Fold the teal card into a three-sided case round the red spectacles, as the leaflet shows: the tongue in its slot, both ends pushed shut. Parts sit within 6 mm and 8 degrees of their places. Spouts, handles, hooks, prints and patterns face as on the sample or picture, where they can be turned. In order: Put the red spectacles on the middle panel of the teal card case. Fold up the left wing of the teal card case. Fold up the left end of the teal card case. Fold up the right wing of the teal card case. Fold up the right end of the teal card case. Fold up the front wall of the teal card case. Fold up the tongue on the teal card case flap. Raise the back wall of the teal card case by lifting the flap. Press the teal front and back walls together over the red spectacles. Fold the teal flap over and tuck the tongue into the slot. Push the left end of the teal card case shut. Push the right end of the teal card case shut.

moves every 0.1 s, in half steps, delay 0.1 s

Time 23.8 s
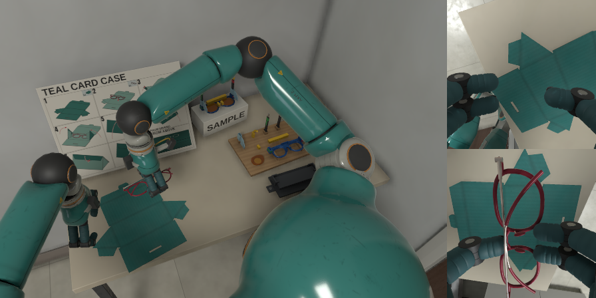C550 R459677367501600500558500419022t500479630i512518631m488518631e522606410 L430678340500600506496494600040t500529630i512472630m488472630e433620262

R489500491
hold
hold
R509536503500496500500 L500534500
R516572506500494500500 L500570500
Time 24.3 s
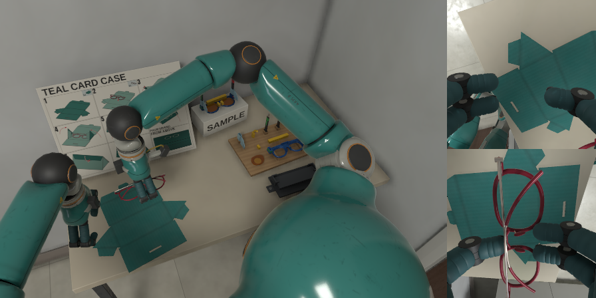C550 R456677365500600500553500415022t500478630i512518631m488518631e518606406 L430679340499600507496493600040t500529630i512472630m488472630e433620262

R520590508500494500500 L500586500
R517590508500494500500 L500586500
R513582506500494500500 L501578497
R508570502 L501564497e494520506
R504540499 L500536500
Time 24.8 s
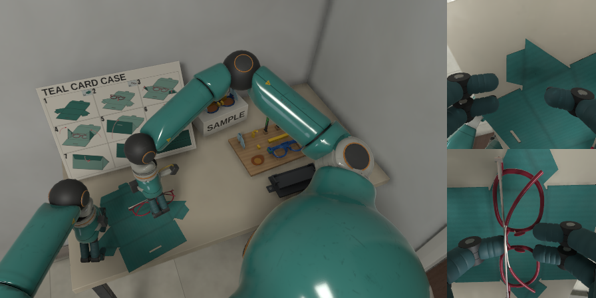C550 R461702367501600500558500418022t500478630i512518631m488518631e516617411 L430702340500600506496494600040t500529630i512472630m488472630e430629263

L501512502
hold
hold
R488508493t500506497i500496498m500495497
R474516483
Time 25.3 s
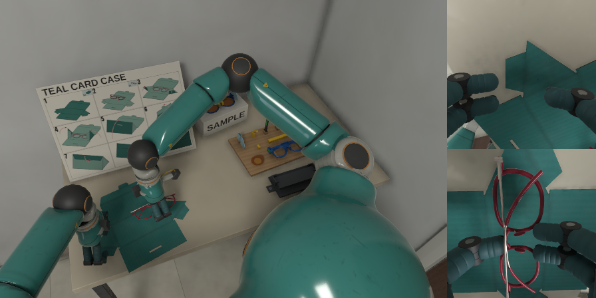C550 R461703366500600500558500418022t500478630i512518631m488518631e516617411 L430703340500600507496493600040t500529630i512472630m488472630e430629263

R467522476
R466522474
R471524478
R478524486
R487522492
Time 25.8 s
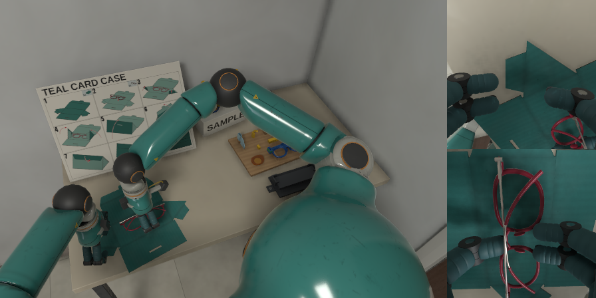C550 R453710360501600500558500419022t500478630i512518631m488517631e508624403 L430703340500600507496493600040t500529630i512472630m488472630e430629263

R495520496
R500516500
R501514502
R500510500
R500508500e497500495
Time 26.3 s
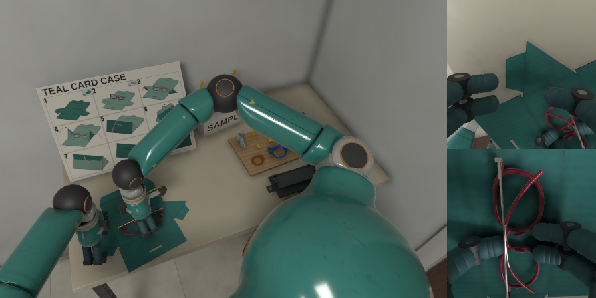C550 R452714360500600500558500419022t500479630i512518631m488518631e507627402 L430703340500600507496493600040t500529630i512472630m488472630e430629263

Re499494496
hold
hold
hold
R502500499t500503499i500498499m500497498
R502498499t500500501i500499500m500499500
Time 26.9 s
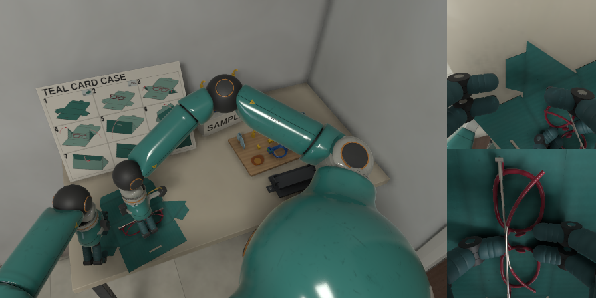C550 R452714360500600500558500419022t500479629i512518631m488518631e507626402 L430703340500600507496493600040t500529630i512472630m488472630e430629263

R500498500t500498500i500502500m500502500
R500498500t500497500i500503500m500503500
R500494500t500496500i500505500m500505500
R500488500t500492500i500509500m500509500
R500480500t500492501i500510500m500510500
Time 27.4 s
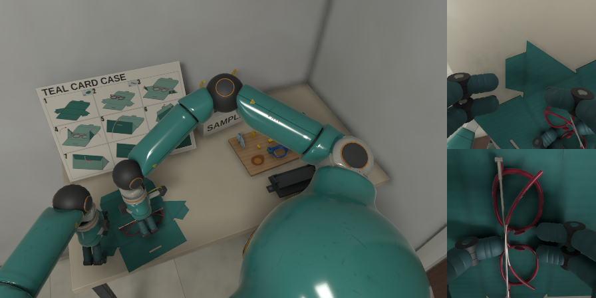C550 R452713360500600500558500419031t500474629i512523631m488523631e507625402 L430703340500600507496493600040t500529630i512472630m488472630e430629263

R501476502
R507476507500502500500i500504500
R514480514499504498500t500499500
R519488518499506498500t500500499
R519496518
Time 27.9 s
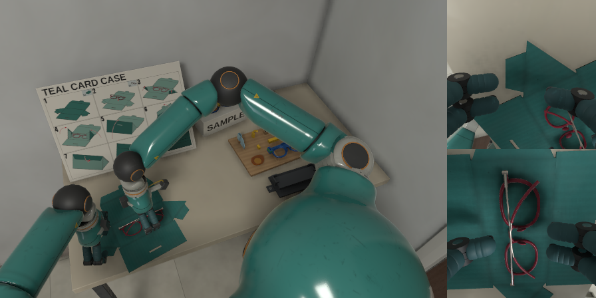C550 R454708362501600500556499417045t500468630i512530631m488530631e509622404 L430703340500600507496493600040t500529630i512472630m488472630e430629263

R512500511500502500500
hold
hold
hold
R498500501t500496504i500508507m500508507 L500506500
R497500502t500491512i500511514m500511514 L499512498
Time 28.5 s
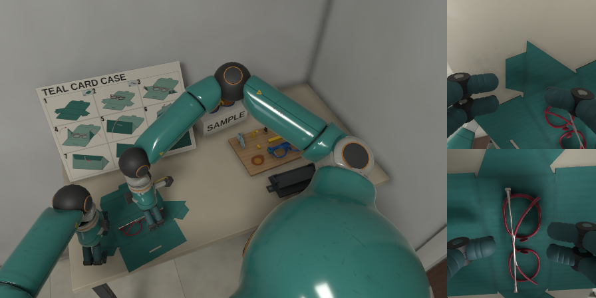C550 R456708364501600500555499417047t500468630i512532632m488532633e511621407 L430704340500600507496493600040t500529630i512472630m488472630e430629263

R496498501t500482515i500517514m500517514 L499518498
R496496498 L500518500
R496494498i500507503m500507503 L500516500
R496494501 L499514498
R496496501t500499500 L499512498
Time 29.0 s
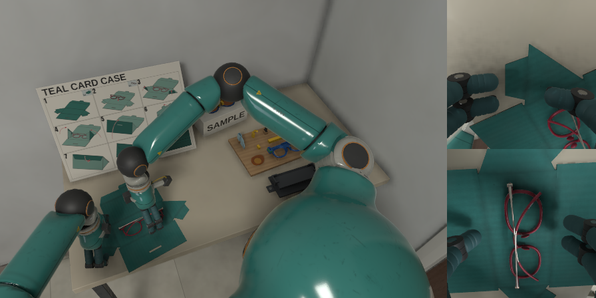C550 R455707364501600500555499417082t500450646i512549646m488549646e511620406 L430708340500600507496493600040t500529630i512472630m488472630e429631263

R497496499 L500508500
R496496498 L500506500
R496496498 L500506500
R496500498 L500506500
R497502499 L500506500
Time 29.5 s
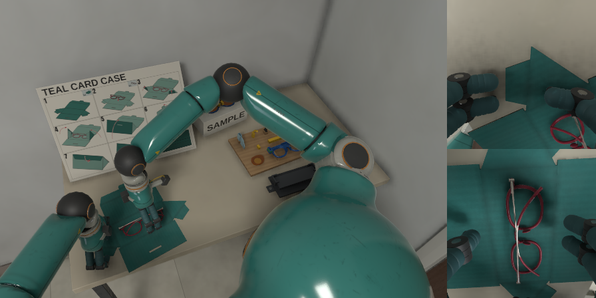C550 R454706364501600500555499417082t500449645i512549646m488549646e511620406 L430710340500600507496493600040t500529630i512472630m488472630e429632264

R497504499 L500506500
R496504498 L500506500
R497504495 L500506500
R498506494 L500506500
R499508496 L500506500
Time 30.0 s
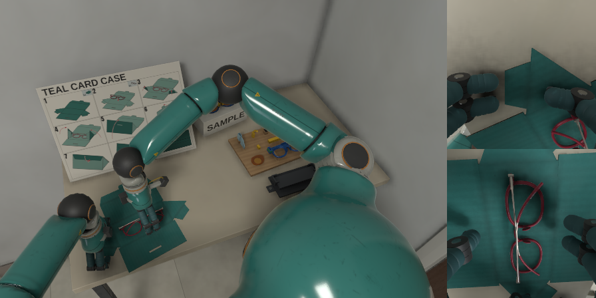C550 R454707363501600500555499417083t500449645i512549646m488549646e510621405 L430712340500600507496493600040t500529630i512472630m488472630e429633264

R501512497 L502506499
R501514497 L502506499
R501518497 L500506500
R499520498 L500506500
R500518500
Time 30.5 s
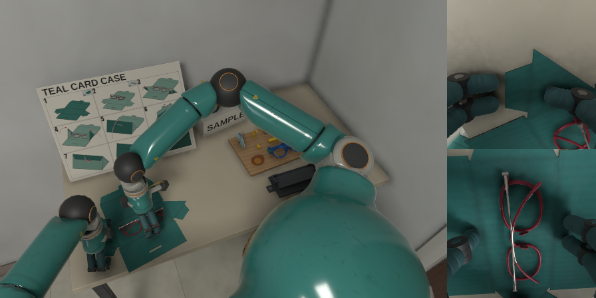C550 R454710362501600500555499416082t500449645i512549646m488549646e509623404 L430713340500600506496493600040t500529630i512472630m488472630e429633264

R500516500499500498500
L498504501
R500516500496500498500i500501501 Li500500501m500500501
L498504501
hold
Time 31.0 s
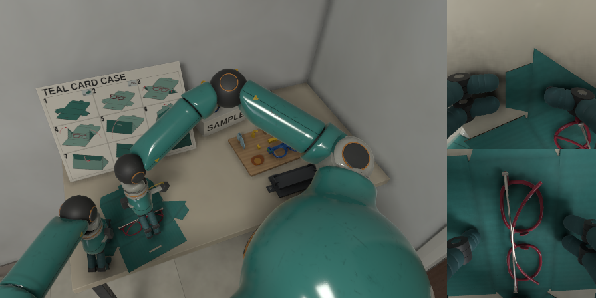C550 R454710362500600500555500416082t500450645i512549646m488549646e509623404 L430713339500600506496494600040t500529630i512472630m488472630e429633264

hold
R500522500t500499501 L499504506
R500528500499500498500 L499502510
R500530500 L501502512
L498504511i500499501m500499501
L497504514
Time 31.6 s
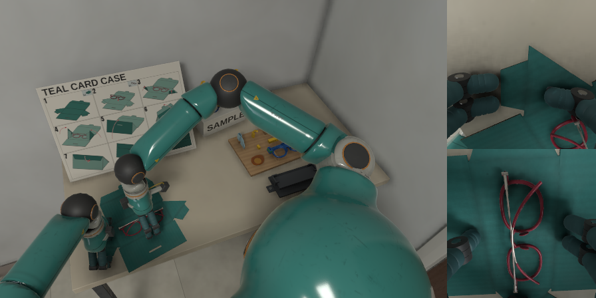C550 R453710362500600501555501416082t500450645i512549646m488549646e509623404 L431713341500600506496494600040t500529630i512472630m488472630e429634266

L498502518
Rt500499501 L497502517i500500501
L496502512
Ri500502502m500501501 L497500509500500500500i500504500m500504500
L497498509497500499500i500505500m500505500
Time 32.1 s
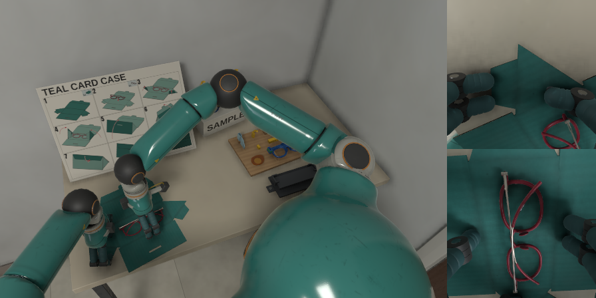C550 R454710362500600501554501416082t500449645i512549646m488549646e509623403 L430712343500600506496494600044t500529630i512468632m488468632e428634268

L498496511497500499500i500506499m500507499
L498492511497500499500i500508498m500508498
L497488514i500509497m500509497
Ri500502501 L497488517i500510497m500510497
L497488521i500510496m500511496
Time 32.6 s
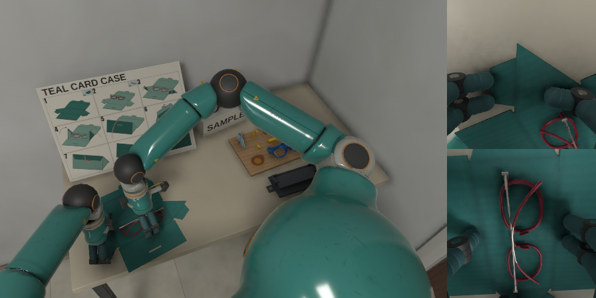C550 R453710362501600501554500416082t500450646i512549647m488549647e509623404 L430711343500600502495498600045t500529630i512467633m488467633e428633270

L497488524i500511496
Rt500499501i500503501 L497490528506500501500i500512496m500512495
Rm500502500 L498498530507500500500i500512497m500512496
Ri500503500 L498508526506500498500
Rt500498500i500503500 L496508519504500499500m500501500
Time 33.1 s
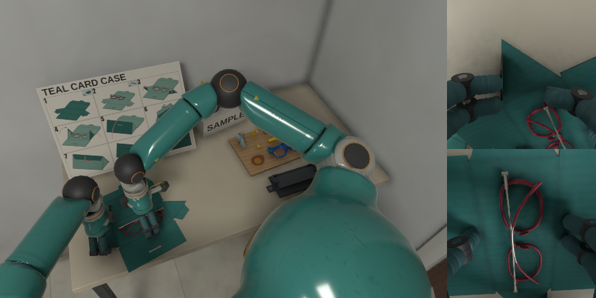C550 R453710362500600501554500416082t500450646i512549647m488549647e509623404 L430708348499600504496496600035t500529630i512478628m488477629e429632273

Rm500501499 L496510515i500497501m500498501
Rt500497500 L496516512i500495502m500494502e499502513
L497518509i500494502m500494502e499502510
L497518507i500494502m500494502e499504506
Rm500499500 L497512502i500495502
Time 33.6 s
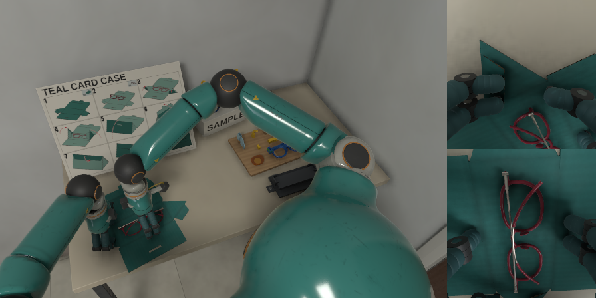C550 R453710362500600501554501416083t500450645i512549646m488550646e509623404 L430711351500600506496494600036t500529630i512477629m488475630e428634276

Li500495502
hold
hold
R500514500t500497501 L497496495494502499500t500494500i500503500m500504500
R500500500 L496486486490502499500i500505500m500505500
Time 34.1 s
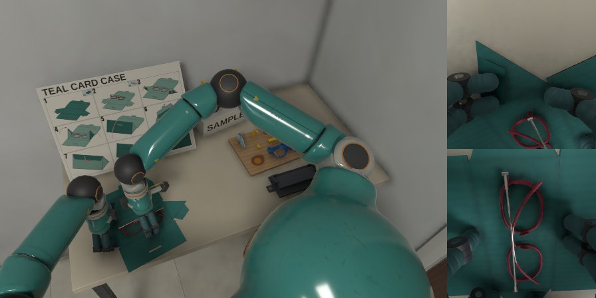C550 R453710362500600501554501416083t500449645i512549646m488550646e509623404 L430712351500600505496495600039t500528630i512472631m488472630e428634276

R501490502i500503501 L496482479490500499500
R499480503i500499500 L499484474t500497500i500505500m500505500
R500472500t500502500 L501496473497500499500i500505500m500505500
R500474500t500502499 L501510473i500505500m500505500
R498484501t500502499 L499518481t500498500i500505500m500505500
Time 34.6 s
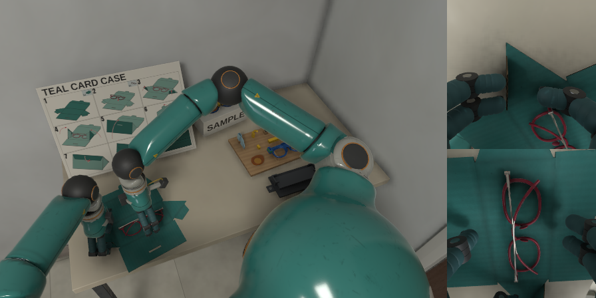C550 R453706362501600500554500416085t500448646i512551647m488550646e510622404 L430709345500600500496500600026t500523630i512479631m488479630e429632273

Ri500499500 L501520490t500497500i500505500m500505500
L501514494t500496500i500505500m500505500
L499508496t500496500i500505500m500505500
L499504496t500496500i500505500m500505500
L500502493t500496500i500505500m500505500
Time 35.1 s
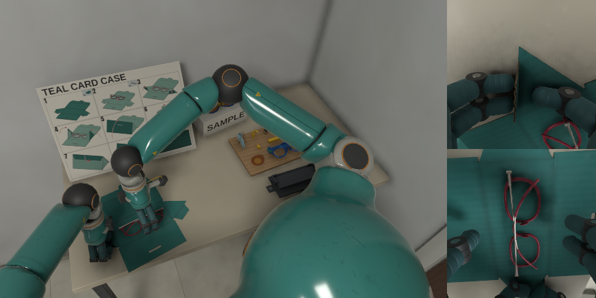C550 R453704362501600500554499416084t500449645i512550647m488550646e510621404 L430712342500600500496500600014t500518630i512487631m488487630e428633271

Lt500496500i500505500m500505500
L499500496t500496500i500505500m500505500
Lt500495500i500505500m500505500
Lt500495500i500505500m500505500
Lt500495499
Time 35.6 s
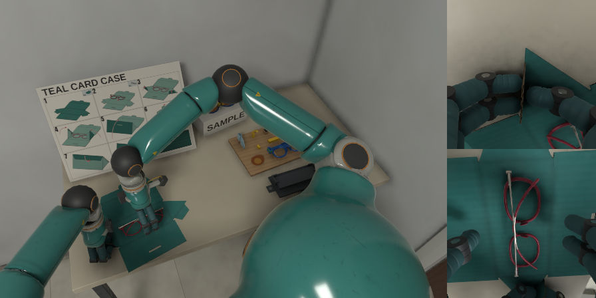C550 R453705362501600500554499416084t500449645i512550647m488550646e510621404 L430712341500600500496500600002t500512630i512493631m488493631e428633270

Lt500498500m500501500
R501502502500498500500 L502502499t500498498i500502499m500502499
R507504510500490500500 L507502496500490500500t500496496i500504497m500503497
R512506518500480500500 L513502491500480500500t500494495i500505496m500505496
R514506524498474501500 L519500489500474500500m500505497
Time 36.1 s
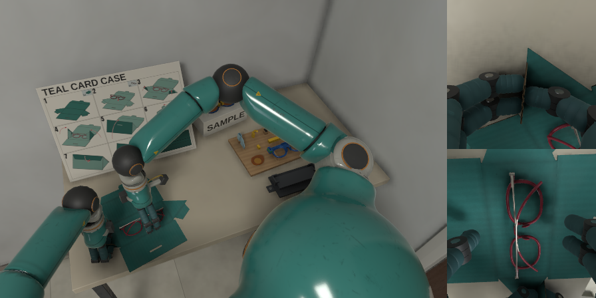C550 R455705364501600500561499420084t500449645i512550647m488550646e511621406 L431713340500600500489500599000t500510629i512496630m488495630e429633269

R514508529498472501500 L519500489500472500500t500494497
R512510533500472500500 L521500491498472501500i500504498m500505498
R511508534500472500500 L523500492498470501500
R509508535501472502500 L524500493500470500500e502492499
R506508534501472502500 L523500494500472500500e502490499
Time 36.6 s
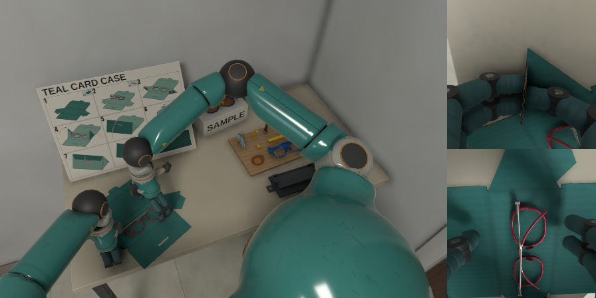C550 R458707373501600499579499439084t500449645i512550647m488550646e515623414 L437712338500600499463501593000t500509629i512496630m488495630e429632267

R503508534500474500500 L521500496500474500500
R503510529500478500500 L519502497500478500500
R501512519500486500500 L512500497500486500500
R499514506 L504500499
R500518500
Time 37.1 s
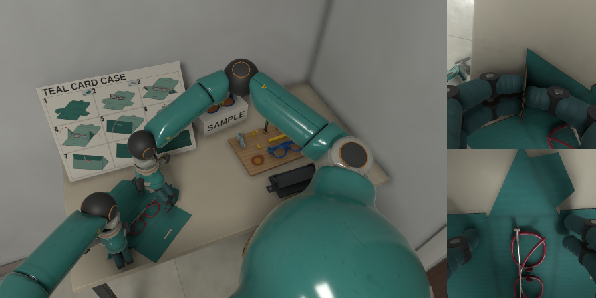C550 R458710379501600499588499453084t500449645i512550647m488550646e517625417 L441712337500600500449500586000t500509629i512495630m488495630e429631267

R500516500
R502516499i500499500
hold
hold
Rt500500501 L498498501t500497499i500502499m500503499
L498494501501502502500t500500501i500501500m500501500
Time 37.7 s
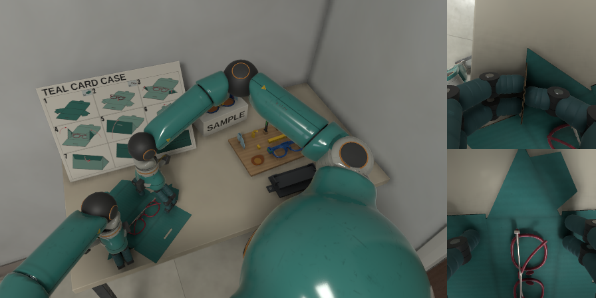C550 R458710379501600500588499453084t500449645i512550646m488550646e517626417 L441712337500600500449500586000t500509629i512495630m488495630e429631267

Ri500498501 L498484501505506504500t500502500i500498500m500499500
L497474502508512504500t500503499i500497499m500497499
R500516500 L492470503508524502500t500504499i500496500m500496499
L489474502508534502500t500507499i500490500m500490500
L485484503506544501500t500510501i500487500m500486500
